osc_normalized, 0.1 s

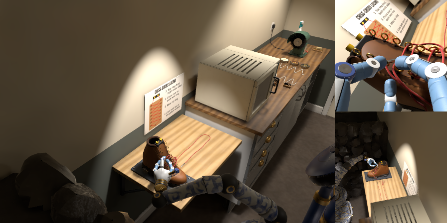R 658 83 968, 41 -91 6, -12 -12 -98, 25, tips 0 -16 147, 13 7 146, -27 14 147. Base. Camera 121 1125 2038, 38 -75 -54, -87 -48 5

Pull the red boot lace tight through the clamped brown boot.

[0.000, 0.000, 0.000, 0.000, 0.000, 0.000, 0.65, 0.000, 0.000, 0.000, 0.000, 0.000, 0.000, 0.010, 0.010, -0.001, 0.000, 0.000, 0.000]
